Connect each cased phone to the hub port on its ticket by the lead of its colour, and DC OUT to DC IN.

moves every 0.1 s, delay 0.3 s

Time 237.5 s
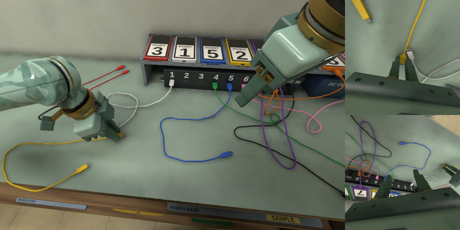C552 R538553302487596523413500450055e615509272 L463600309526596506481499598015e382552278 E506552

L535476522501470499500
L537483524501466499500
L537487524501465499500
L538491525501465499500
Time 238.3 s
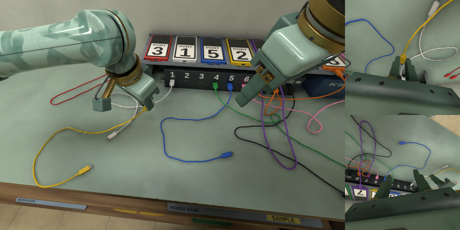C552 R538553302487596523413500450055e615509272 L489585327514596523415499553015e413537303 E506552

L535511534501483499500
L526514531501490499500
L518515525501496499500
L509512516
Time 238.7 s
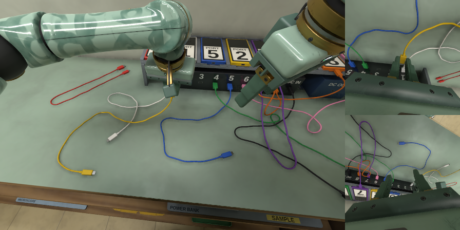C552 R538553302487596523413500450055e615509272 L506586341503596527401499514015e437536309 E506552

L503508508
L500504503
hold
hold
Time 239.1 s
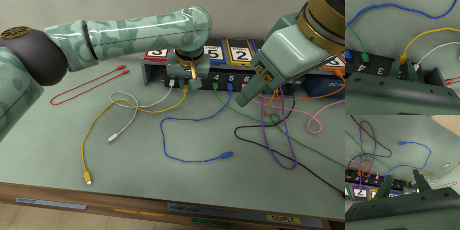C552 R538553302487596523413500450055e615509272 L513592351502596528400500508015e444540309 E506552

hold
L500500502
L501501505501500500500
L501502508
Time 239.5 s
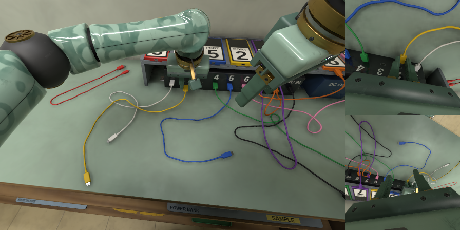C552 R538553302487596523413500450055e615510272 L513593351502596528400500508015e444540309 E506552

L501501509502500500500
L501500510
L501500510502500499500
L501500510
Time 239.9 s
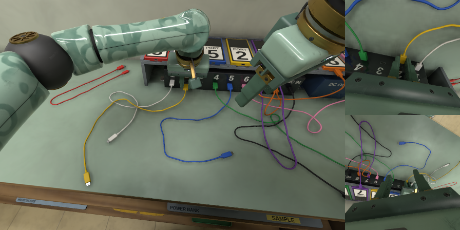C552 R538553302487596523413500450055e615510272 L514593355502596529400500508015e446541309 E506552

L500500513503500500500
L500501514505500500500
L500501513506500499500
L500501511504499499500
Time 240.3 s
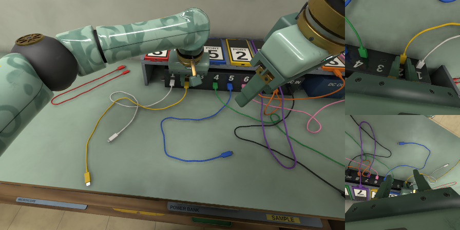C552 R538553302487596523413500450055e616510273 L514593358502595530400500508015e448541309 E506552

L500501510501499500500
L500501507499500500500
L499501503499500500500
hold
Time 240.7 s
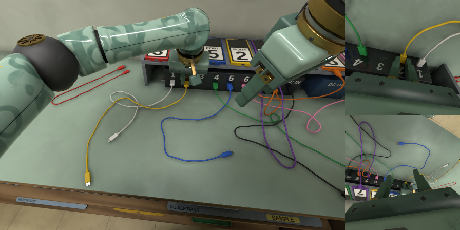C552 R538553302487596523413500450055e616510273 L514593359502596529400500509015e449541310 E506552

L500501503
hold
hold
L500501506503499499500
L500502508506499499500
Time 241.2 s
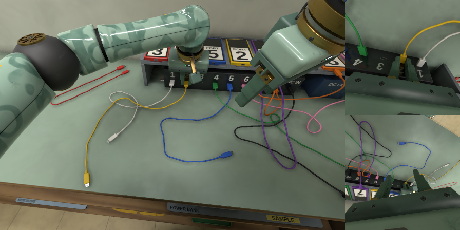C552 R538553302487596523413500450055e616510272 L514593358502596528400500509015e449541309 E506552

L500502510508499499500
L500502512508500499500
L500503512506500499500
hold
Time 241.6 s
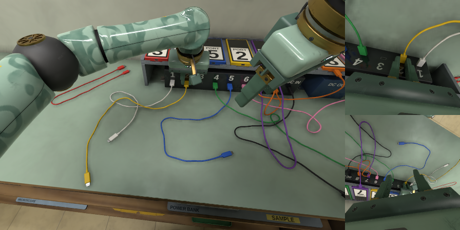C552 R538553302487596523413500450055e616510273 L514593359503595532400500508015e448542310 E506552

L500502511500499500500
L500502511496499501500
L500501510496499500500
L500501510497499500500
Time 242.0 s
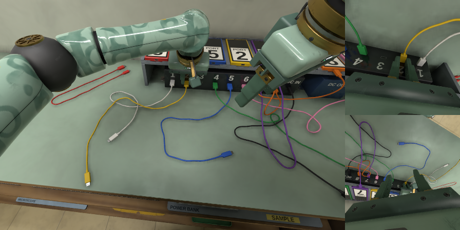C552 R539553302487596523413500450055e616510273 L514593359503595532400500509015e448542310 E506552

L500502511502499500500
L500502510506499499500
L500502506
L499502502502500499500
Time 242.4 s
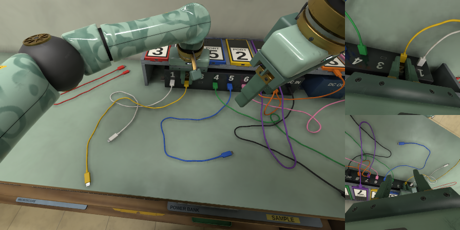C552 R538553302487596523413500450055e616510273 L514593360502596526400499508015e451541310 E506552

L499501502501500500500
hold
L500501502
hold
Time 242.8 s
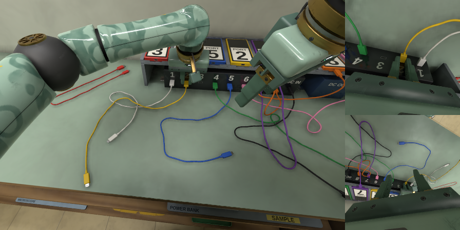C552 R538553302487596523413500450055e615510272 L514593359502596528400500508015e449541309 E506552

hold
L499501500
L499501499
L499501498
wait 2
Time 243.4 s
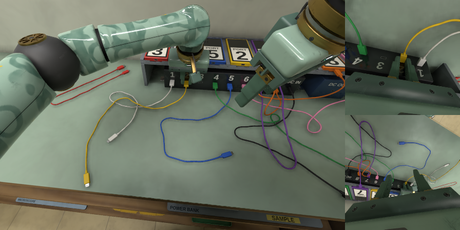C552 R538553302487596523413500450055e615510272 L514593358502596529400500508015e448541309 E506552

hold
E494504
E479514
E465523
E466523
